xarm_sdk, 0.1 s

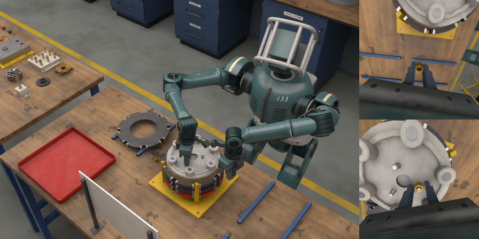R 501 -144 178, 0 0 -100, 87 50 -1, 29. L 486 70 228, 1 1 -100, -99 12 0, 18. Base. Camera 1380 627 1490, -54 -50 -68, -65 76 -3
right.set_servo_cartesian([501.0, -143.8, 178.5, -179.7, 0.1, 120.0])
right.set_gripper_position(227)
left.set_servo_cartesian([485.7, 69.6, 228.4, -179.8, 0.8, -96.7])
left.set_gripper_position(140)
base.move(0.0, 0.0, 0.0)

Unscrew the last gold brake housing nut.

right.set_servo_cartesian([501.0, -143.8, 178.6, -179.7, 0.1, 119.9])
right.set_gripper_position(3)
left.set_servo_cartesian([485.6, 69.4, 228.5, -179.8, 0.7, -96.7])
left.set_gripper_position(1)
base.move(-0.1, 0.0, 0.0)
